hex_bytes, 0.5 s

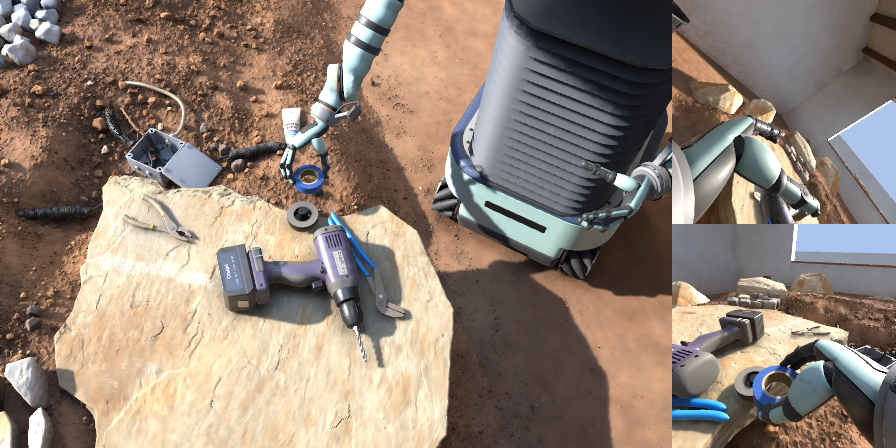R -58 1081 814, 12 76 -64, -97 -5 -24, 55, tips 13 5 105, 18 73 105, 3 73 105. L 402 859 616, -98 -17 13, 16 -12 98, 81, tips 13 10 103, 18 -89 104, 3 -89 105. Camera 1146, 0 84 54, 100 0 0

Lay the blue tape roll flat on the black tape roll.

8F98AB8EC7F08098167DE8008008008008008008008008008008007FF800800800000800800800800800800800800800
